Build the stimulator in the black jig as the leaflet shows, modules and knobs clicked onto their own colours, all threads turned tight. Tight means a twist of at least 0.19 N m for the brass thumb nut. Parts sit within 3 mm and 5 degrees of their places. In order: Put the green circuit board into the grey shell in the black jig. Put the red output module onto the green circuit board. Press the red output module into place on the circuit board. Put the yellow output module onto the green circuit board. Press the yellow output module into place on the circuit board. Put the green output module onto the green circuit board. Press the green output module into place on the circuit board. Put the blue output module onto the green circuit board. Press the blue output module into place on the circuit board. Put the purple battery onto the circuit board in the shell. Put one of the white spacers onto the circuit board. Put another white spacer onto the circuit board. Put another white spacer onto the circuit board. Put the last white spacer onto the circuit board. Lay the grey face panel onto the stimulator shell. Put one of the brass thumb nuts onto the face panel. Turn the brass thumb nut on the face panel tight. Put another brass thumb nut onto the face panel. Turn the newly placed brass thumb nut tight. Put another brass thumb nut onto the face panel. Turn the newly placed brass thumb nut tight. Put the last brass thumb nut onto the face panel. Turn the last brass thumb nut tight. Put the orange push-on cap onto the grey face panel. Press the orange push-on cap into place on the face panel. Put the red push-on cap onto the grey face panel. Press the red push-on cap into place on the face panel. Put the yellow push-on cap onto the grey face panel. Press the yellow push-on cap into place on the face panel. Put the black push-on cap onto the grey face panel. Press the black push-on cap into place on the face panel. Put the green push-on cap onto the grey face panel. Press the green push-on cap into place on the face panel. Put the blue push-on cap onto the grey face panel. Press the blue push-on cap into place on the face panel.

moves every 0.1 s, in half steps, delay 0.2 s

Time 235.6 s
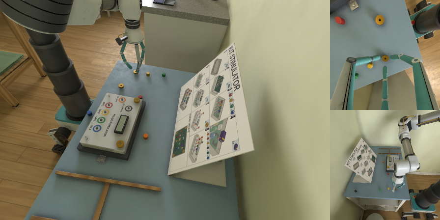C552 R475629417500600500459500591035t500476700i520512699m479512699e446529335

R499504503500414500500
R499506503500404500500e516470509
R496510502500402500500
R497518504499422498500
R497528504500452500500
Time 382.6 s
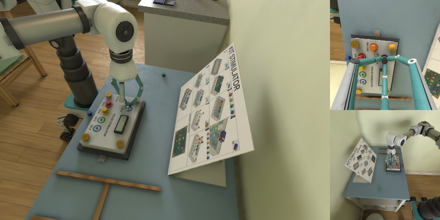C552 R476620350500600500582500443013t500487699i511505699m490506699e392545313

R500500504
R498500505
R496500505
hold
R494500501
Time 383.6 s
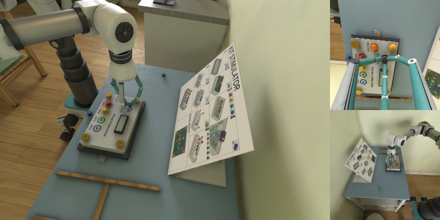C552 R476620350500600500582500443013t500486699i511505699m489505699e391545313

R502498504
R499498503
hold
hold
R499500503t500507498i492495497m508496497
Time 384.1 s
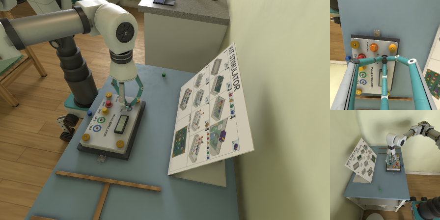C552 R476620350500600500582500443013t500486699i511505699m489505699e392545313

R499502503t500499500i499500500m500500501
Ri501500500m499500500
Rt500499500i501501500m499501500
Rt500498500i502501500m499501499
Rt500498500i502501500m498501500
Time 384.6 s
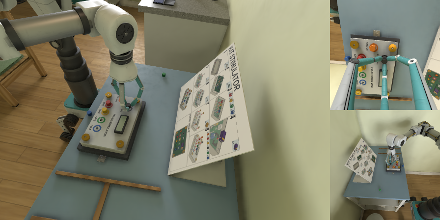C552 R476621350500600500582500443017t500484700i512506699m487505699e392545313

Rt500495500i504503500m496503500
Rt500497500i504503500m496503500
Rm497503500
hold
R497492504
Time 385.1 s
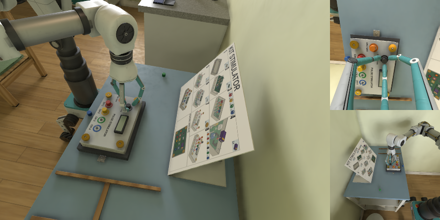C552 R476621350500600500582500443027t500480700i517510699m483509699e392545313

R496486505
R497478506t500505500i496498500m504498500
R496476505
R497480504t500505500i496498500
R499486503t500505500i496498500m504498500
R499496503t500505500i496498500
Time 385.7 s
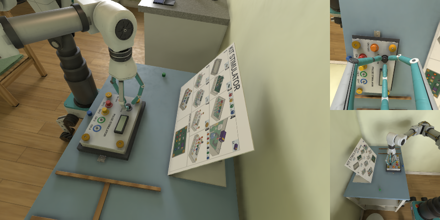C552 R475618351500600500582500443020t500484700i514508699m486508699e391544313

R499504503t500505500i496498500m504498500
R497512504t500505500i496498500m504498500
R497514504t500505500i496498500
R497516504t500505500i496498500m503498500
R497518504t500505500i496498500m499500500
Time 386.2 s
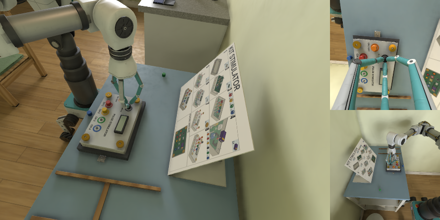C552 R475619351500600500582500443007t500492700i509505699m491505699e392545313

R497522504t500505500i496497500
Ri495497500
Ri495496500m499500501
Rt500504498i496497498m504499499
Rt500509497i489494495m510495497
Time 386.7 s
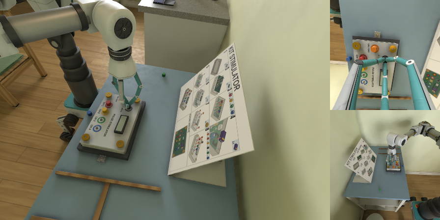C552 R475619351501600500582499443005t500494700i507504700m488506699e392545313

Rt500514494i483490492m517491494
Rt500515494i482490491m518491493
R496522497
R496524497
R497528499
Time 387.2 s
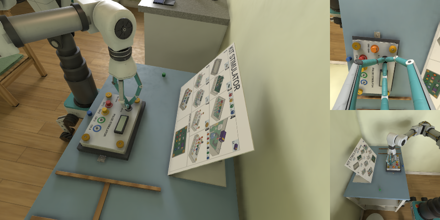C552 R475619351501600500582499443005t500494699i507504699m488506698e392545313

R497530499
hold
hold
R498508496
R500490496e497490499
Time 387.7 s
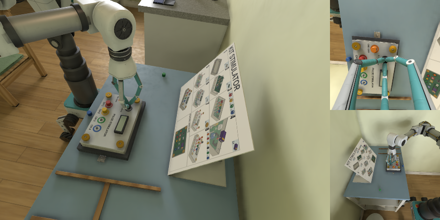C552 R475619351501600500582499443005t500494698i507504699m488506698e392545313

R500486496
R498484496
Rt500511496i486491494m510494496
R497492504500500500500t500512496i485490494m511493496
R498498505t500501502i499498502m499500503
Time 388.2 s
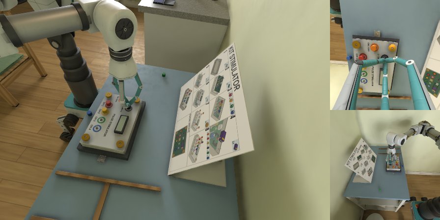C552 R476618350500600500582500443000t500497698i504504698m495504697e391544313

Ri498498501
Ri498497500m501499502
Rt500502499i497497499m504497500
Rm505497500
R496500502t500507497i492495496m506496497
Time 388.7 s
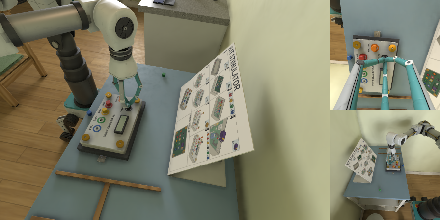C552 R476618351500600500582500442000t500495701i505504701m494504700e392544313

R495506503
R494512501i492495497
R496518500t500506498
R497524499t500509497i489493496m509494496
R496532497t500514494i483489492m515491493
R496538497t500515494i482488491m517490492
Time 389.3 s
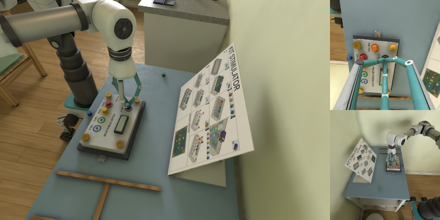C552 R475619351501600500582500443000t500496700i504504700m494504699e391544313

R495540498
R495540498
hold
R496540497
hold
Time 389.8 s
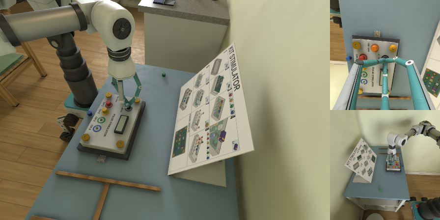C552 R475619351502600500582499443000t500497698i504504698m495504698e391544313

hold
R497516499t500513495i483488493m516490493
R498492505t500508497i489492496m510493496
R508480519t500494500i503499500m498501500
R517472541t500483501i514506501m488506501
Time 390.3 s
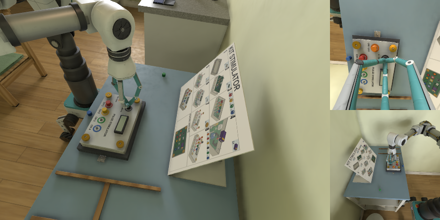C552 R475619351501600500582500443000t500497698i504504698m495503698e391544313

R536470576498498501500t500484501m488507501
R552476608498496501500e596480520
R568484629499494498500e621476533
R573492640e629476543
R573496643500494500500
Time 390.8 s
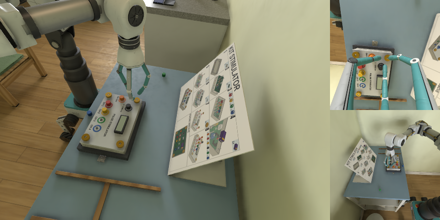C552 R483615365500600500583500444028t500480699i517510699m483510699e406541316

R573498643
R573500643502494499500
R574502642502494499500
R574512640e618500587
R567526632501496497500e608508590
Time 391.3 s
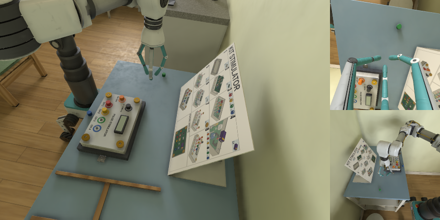C552 R499615394499600500585500447028t500479699i517510699m482510699e435538330

R555546609499496498500e581516573
R539560579501496497500
R522562547
R509554522
R502534508
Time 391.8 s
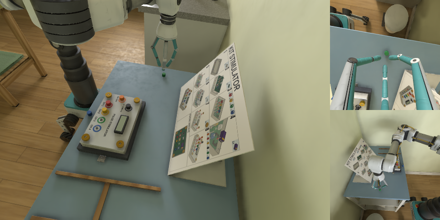C552 R510624415500600500586500449028t500479699i518510699m482510699e452541345

R497516504
hold
hold
hold
hold
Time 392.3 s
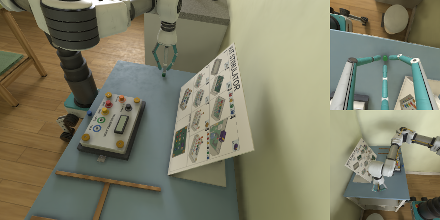C552 R510628416500600500586500450028t500479699i518510699m482510699e452544345

hold
R498498501
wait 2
R500512500498490501500
R500524500498482501500
R501534502498482501500
R499532503
R498522501500496500500
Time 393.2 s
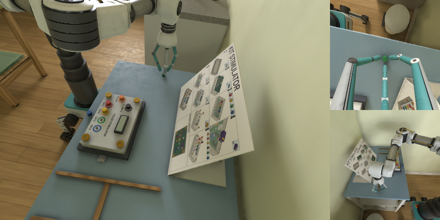C552 R510632416500600500590500456028t500479699i518510699m482510699e453546346

R498510501
hold
Rt500503500i498499500m502499500
Rt500505500i496498500m504498500
Rt500505500
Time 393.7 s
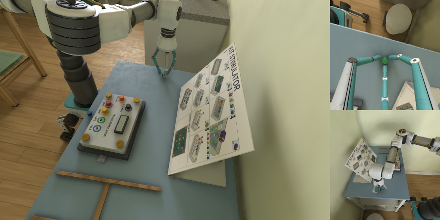C552 R510635415500600500590500457027t500480699i517510699m483510699e453547346

Rt500505500i496497500m504498500
Rt500505500i496497500m504498500
Rt500502499i497498499m503498499
Rt500507497i491495496m509494496
Rt500511495i484491493m515491493
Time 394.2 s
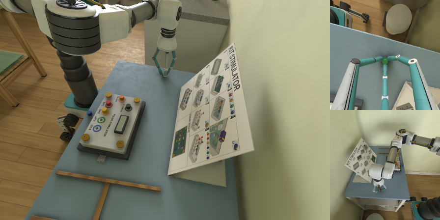C552 R510635415500600500590500457016t500487700i513507700m487508700e453547346

Rt500513495i483491493m517491493
Rt500512496
hold
hold
R498474501
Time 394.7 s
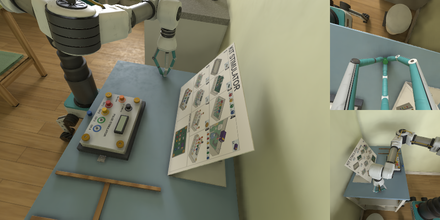C552 R510635415500600500590500457013t500488698i511507699m489507699e453547346

R495448498500498500500
R484414482e475452475
R466396457500498500500
R443404426500498500500
R425428400500496500500
R411460382
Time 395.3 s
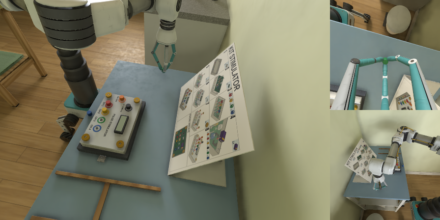C552 R507622411500600500591500458013t500489698i511507699m489507699e447539340

R406480373499496503500
R403492372499496503500
R404496372499496503500e355508427
R402498373498496501500
R402498373498496501500
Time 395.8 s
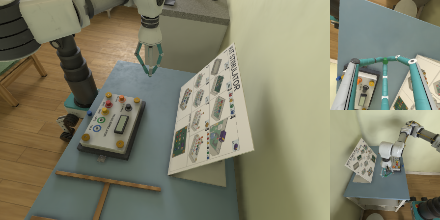C552 R490615386500600500592500461013t500489698i511507699m489507699e420540321

R402498373498496501500
R404498372498496501500
R404498372498496501500
R405498376498496501500
R415502389
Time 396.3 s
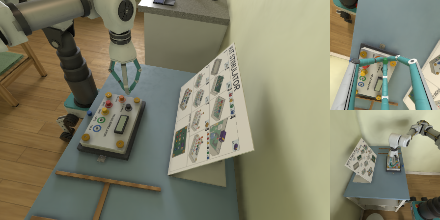C552 R470615359500600500593500464012t500489698i511507699m489507699e387544312

R427504405
R447510429498498501500t500510497
R463514452
R478512475
hold
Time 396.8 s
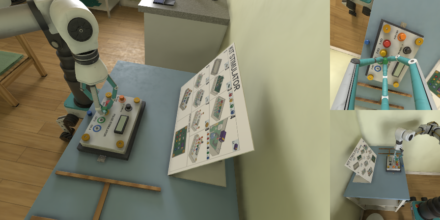C552 R455616338500600500594500465013t500488698i511507699m489507699e365547313

hold
hold
hold
R500500504
R498502505503500501500
R498504505
